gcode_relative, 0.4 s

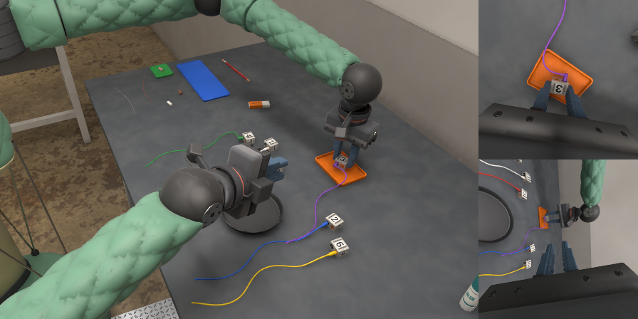R 818 178 195, 28 89 -35, 7 34 94, 16. L 891 456 32, 0 2 -100, -95 30 0, 29. Camera 987 -338 682, -33 68 -65, 90 44 1

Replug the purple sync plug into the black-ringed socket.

T2 G91 G1 X0.1 Y-0.2 Z-8.4 A0.0 B0.0 C0.0 S0.2
